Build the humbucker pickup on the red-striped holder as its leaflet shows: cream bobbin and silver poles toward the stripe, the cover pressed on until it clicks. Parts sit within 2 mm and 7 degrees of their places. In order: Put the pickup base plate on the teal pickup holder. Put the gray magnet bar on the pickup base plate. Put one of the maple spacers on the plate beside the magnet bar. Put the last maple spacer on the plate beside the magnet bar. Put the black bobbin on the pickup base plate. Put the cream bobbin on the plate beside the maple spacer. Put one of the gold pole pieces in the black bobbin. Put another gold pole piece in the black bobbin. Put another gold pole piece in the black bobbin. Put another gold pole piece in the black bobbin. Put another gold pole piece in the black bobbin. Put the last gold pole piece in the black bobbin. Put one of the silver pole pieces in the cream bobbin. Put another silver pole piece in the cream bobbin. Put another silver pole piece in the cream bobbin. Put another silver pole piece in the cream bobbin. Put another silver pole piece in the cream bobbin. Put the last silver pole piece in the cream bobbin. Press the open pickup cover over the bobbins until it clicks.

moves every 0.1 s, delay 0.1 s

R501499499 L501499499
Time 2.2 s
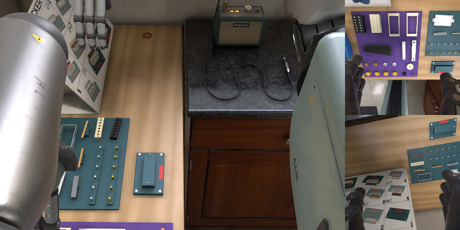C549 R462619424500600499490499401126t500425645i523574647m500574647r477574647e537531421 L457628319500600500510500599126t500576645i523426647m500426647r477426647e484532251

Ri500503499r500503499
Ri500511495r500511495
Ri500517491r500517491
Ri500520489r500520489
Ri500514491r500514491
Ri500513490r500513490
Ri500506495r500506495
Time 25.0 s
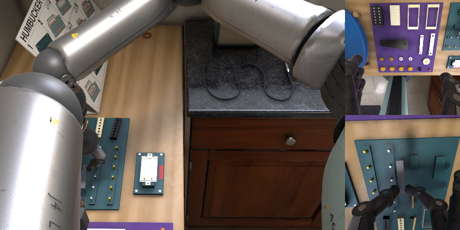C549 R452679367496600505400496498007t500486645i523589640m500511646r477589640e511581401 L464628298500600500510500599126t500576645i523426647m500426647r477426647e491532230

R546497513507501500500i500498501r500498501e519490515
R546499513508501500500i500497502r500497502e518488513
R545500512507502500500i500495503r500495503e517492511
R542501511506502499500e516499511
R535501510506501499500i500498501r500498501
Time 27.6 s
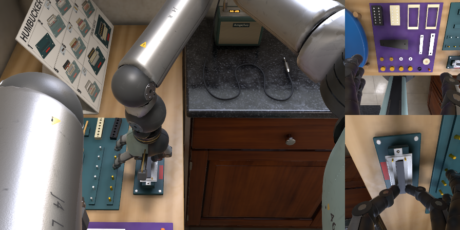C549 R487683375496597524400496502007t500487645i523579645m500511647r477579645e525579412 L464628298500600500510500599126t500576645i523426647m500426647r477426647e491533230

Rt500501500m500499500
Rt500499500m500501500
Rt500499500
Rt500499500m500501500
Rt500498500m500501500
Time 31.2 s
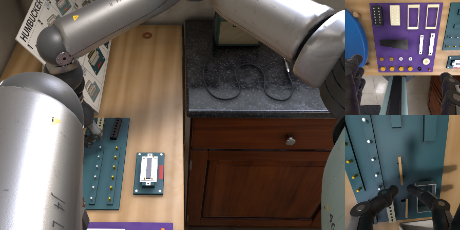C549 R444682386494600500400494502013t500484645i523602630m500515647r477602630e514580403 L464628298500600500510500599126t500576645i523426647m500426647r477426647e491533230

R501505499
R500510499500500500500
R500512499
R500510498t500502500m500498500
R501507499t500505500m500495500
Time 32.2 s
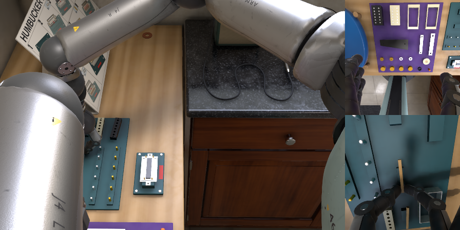C549 R444688386494600500400494502002t500489645i523603629m500509647r477603629e513583402 L464628298500600500510500599126t500576645i523426647m500426647r477426647e491533230

Rt500503498i500497503m500493496r500497503
R501498499t500503498i500494505m500492496r500494505
R501494499t500505498m500491497
R502487499i500494505m500493497r500494505
R509480498502500500500i500494505r500494505
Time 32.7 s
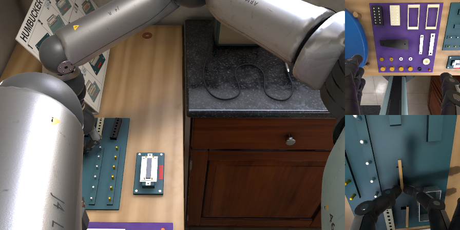C549 R443686386494600500400494502000t500490645i523597633m500508647r477597633e513583403 L464628298500600500510500599126t500576645i523426647m500426647r477426647e491533230

R519476495504500500500i500493505m500493497r500493505
R533479492508500500500i500496503r500496503
R545485490511500499500e514488510
R551492488511500499500i500499501r500499501e512491508
R552497488511500499500e509495506
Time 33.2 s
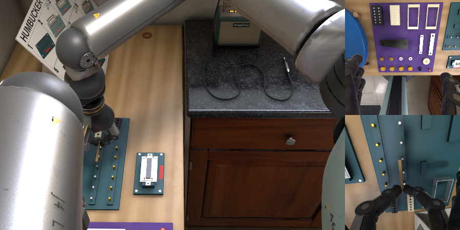C549 R459677383494599513400494501000t500490645i523592638m500508647r477592638e520577408 L464628298500600500510500599126t500576645i523426647m500426647r477426647e491533230

R549501489511500500500i500499500r500499500e504500503
R543502490510500500500i500502498r500502498e497496497
R533502492507500499500e493491494
R522501495505500499500r500498501e493494494
R511501497e495498496
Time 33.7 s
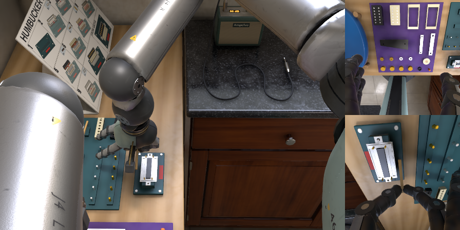C549 R481677378494596529400494500000t500490645i523589640m500508647r477592637e522574409 L464628298500600500510500599126t500576645i523426647m500426647r477426647e491533230

hold
Rr500496502
R501499499
hold
R501502498
R502506498
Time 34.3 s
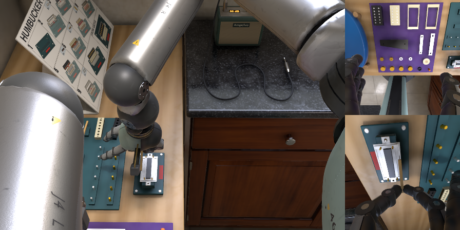C549 R483678378494595530400494500000t500490645i523589640m500508647r477586641e521573408 L464628298500600500510500599126t500576645i523426647m500426647r477426647e491533230

R502506499
R501504499
R502503497
R503502495
R503501494
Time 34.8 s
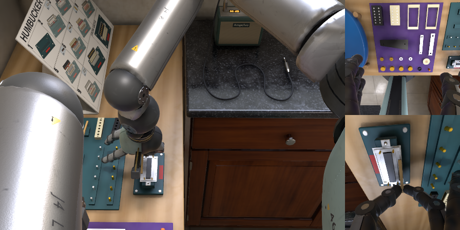C549 R483681378495595530400494500000t500490645i523589640m500508647r477586641e520575408 L464628298500600500510500599126t500576645i523426647m500426647r477426647e491533230

R502500494
R501499495
R500499496
R500499496
R500499496t500504498i500504497m500495498
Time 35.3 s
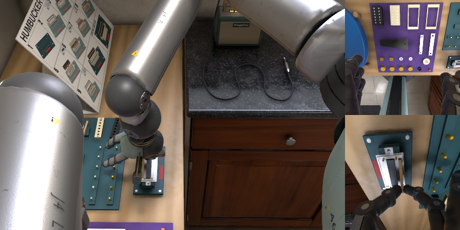C549 R484682375495595530400494500000t500490645i523589640m500508647r477586641e519575407 L464628298500600500510500599126t500576645i523426647m500426647r477426647e491533230

Rt500501499i500501499m500498499
Rt500499500i500501500m500501500
R501499498
Rt500499500m500501500
Rt500499500
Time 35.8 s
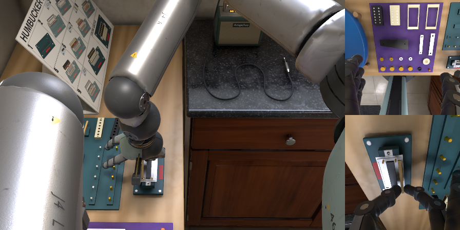C549 R484682375495595530400494500003t500489645i523588641m500510647r477586641e518575406 L464628298500600500510500599126t500576645i523426647m500426647r477426647e491533230

Rt500496500i500499501m500503500
Rt500495500i500505497m500504500r500505497
Ri500509494r500510494
Ri500511492r500511493
Rr500510492
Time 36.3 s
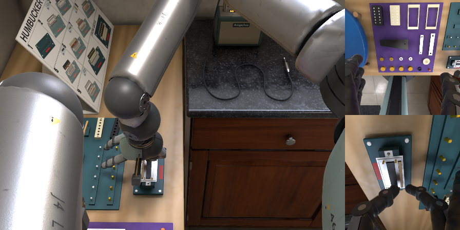C549 R484682374495595530400494500010t500485645i523592638m500513647r477590639e518575406 L464628298500600500510500599126t500576645i523426647m500426647r477426647e491533230

Ri500506495r500508494
Ri500504496
R501498499r500504497
R501496499i500503497
R501493499i500503498
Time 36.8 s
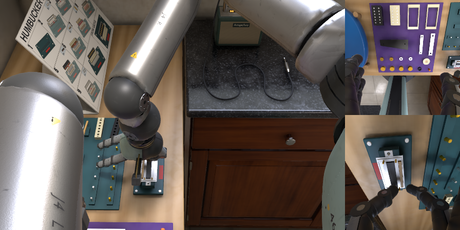C549 R484682375495595530400494500012t500484645i523599632m500514647r477602630e518575406 L464628298500600500510500599126t500576645i523426647m500426647r477426647e491533230

R501491499i500502498
R501493499i500504496
Ri500502498
hold
hold
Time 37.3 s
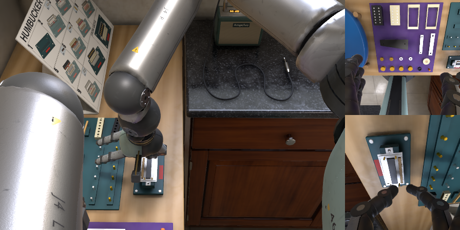C549 R484679375494595530400494500012t500484645i523602629m500514647r477603629e519574407 L464628298500600500510500599126t500576645i523426647m500426647r477426647e491533230

R493499505499500500500
R485499513497501500500
R475499522494502500500
R467498529492502500500e513499509
R461498533492502501500
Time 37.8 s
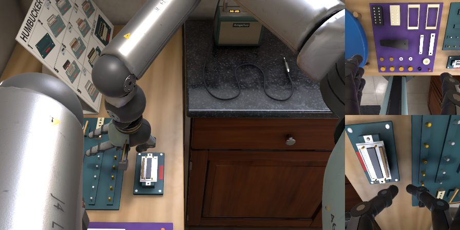C549 R475679382496597524400495503012t500484645i523602629m500514647r477603629e522574409 L464628298500600500510500599126t500576645i523426647m500426647r477426647e491533230

R460498533492502501500
R460499534491503501500
R460499534491503501500
R463501532492502501500
R468504527493502501500
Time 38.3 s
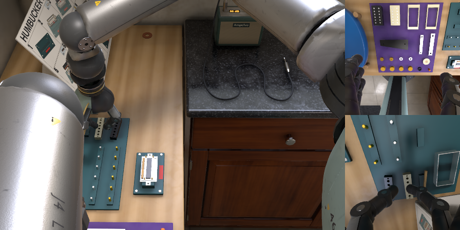C549 R453679400496600507400495508012t500484645i523602629m500514647r477603629e523576410 L464628298500600500510500599126t500576645i523426647m500426647r477426647e491533230

R476505520495502502500
R485504513497501502500
R494502506
hold
R501499499
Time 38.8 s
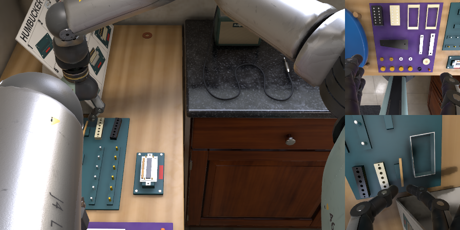C549 R443682408494600500401494510012t500484645i523602629m500514647r477603629e517580406 L464628298500600500510500599126t500576645i523426647m500426647r477426647e491533230

hold
R501500499
R500504499
R500509499
R501511498
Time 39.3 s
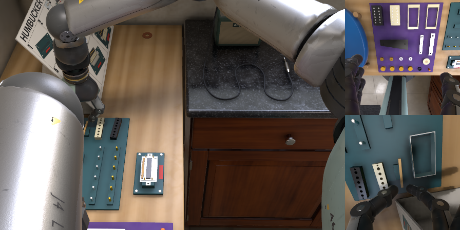C549 R443683409494600500401494510012t500484645i523602629m500514647r477603629e516581405 L464628298500600500510500599126t500576645i523426647m500426647r477426647e491533230

R501509498t500502500m500497500
R501506499t500505500m500494500
R501503499
Rt500505500m500494500
Rt500505500m500494500
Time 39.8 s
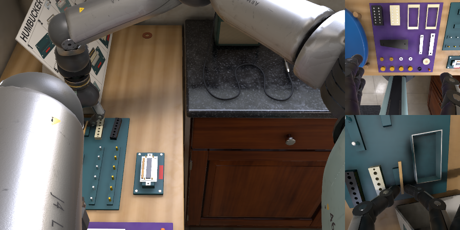C549 R443688408494600500401494510004t500487645i523602629m500509647r477603629e515583405 L464628298500600500510500599126t500576645i523426647m500426647r477426647e491533230

Rt500506500
Rt500503499m500495498
Rt500504497i500495504m500492495r500497503
R501498499t500503498i500494505m500493496r500495504
R501494499i500494505m500494497r500495505
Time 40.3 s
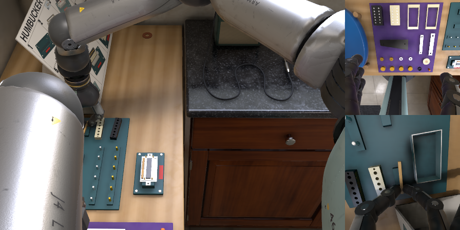C549 R443688408494600500401494510001t500489645i523600631m500507647r477602630e515583405 L464628298500600500510500599126t500576645i523426647m500426647r477426647e491533230

R502488498i500494504m500495498r500496503
R507481495501500499500i500494504r500496503
R513478491503499499500r500498502
R524480484505499500500
R535485477507499500500
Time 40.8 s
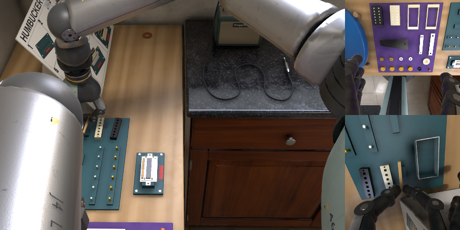C549 R447680406495600503401494509001t500488645i523592637m500507647r477593637e518579407 L464628298500600500510500599126t500576645i523426647m500426647r477426647e491533230

R541491473507498499500
R542496472507497499500
R542499472507498499500
R542500472507498499500e506496503
R542500472507498499500t500504498i500499501
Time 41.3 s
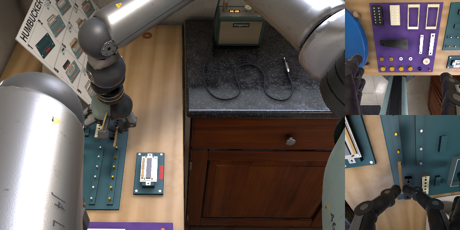C549 R468677392494598517400494505001t500488645i523592637m500507647r477594636e529577414 L464628298500600500510500599126t500576645i523426647m500426647r477426647e491533230

R542499472507498499500i500498502m500494497r500501499
R539500474507498499500t500505498i500497502m500493497e490497494
R533502478506498499500t500504498i500496502r500500499e484490489
R524502483504499499500m500494498r500501499
R516501488503500500500t500503499i500500501m500495498
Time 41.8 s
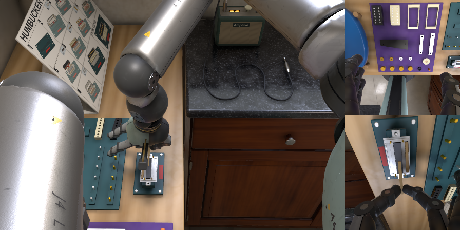C549 R488678379494596529400494500000t500489645i523588640m500507647r477592638e527574412 L464628298500600500510500599126t500576645i523426647m500426647r477426647e491533230

R509501494i500502499r500504497
Ri500502499
R501499499500500499500i500505496r500505496
hold
hold
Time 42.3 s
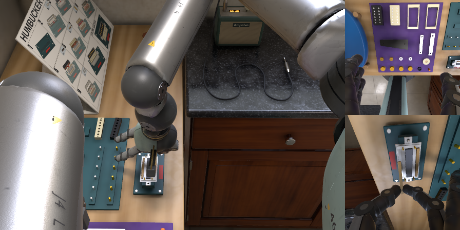C549 R491678377495595530400494500001t500489645i523588640m500507647r477592638e524574411 L464628298500600499510501599126t500576645i523426647m500426647r477426647e491533230

R501499499
hold
R501501499500499500500
R500504499500498500500
R500506499500498500500
R501506499
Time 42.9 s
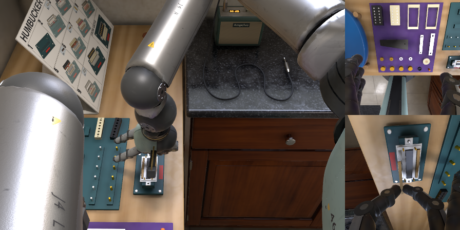C549 R491679377495595530400495499001t500489645i523591639m500507647r477592638e524574410 L464628298500600500510500599126t500576645i523426647m500426647r477426647e491533230

R500504498
R499502496
R499501495
R499500495
R499500495
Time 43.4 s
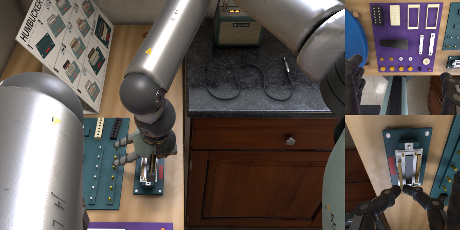C549 R491682376494595530400495498001t500489645i523591639m500507647r477592638e522576409 L464628298500600500510500599126t500576645i523426647m500426647r477426647e491533230

R501500495
R502499495
R502499495
Rt500502499i500503498m500497499r500502498
R501499498t500501500i500501500m500499500r500501500
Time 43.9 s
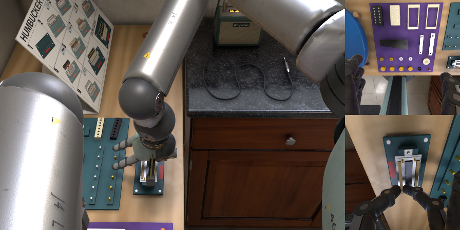C549 R491682374494595530400495498001t500489645i523591639m500507647r477592638e520576408 L464628298500600500510500599126t500576645i523426647m500426647r477426647e491533230

R501498498t500499500m500501500
Rr500501499
Rt500498500i500499501m500501500
Rt500498500i500498502m500501500
Rt500495500i500499501m500505500r500501499
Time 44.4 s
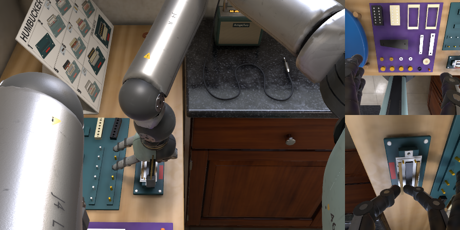C549 R491682374494595530400495498004t500487645i523592638m500509647r477591638e520576408 L464628298500600500510500599126t500576645i523426647m500426647r477426647e491533230

Ri500506496m500506500r500506496
Rt500497500i500508494m500505499r500508494
Rt500499500i500509493r500508493
Ri500507494r500506495
Rt500501500
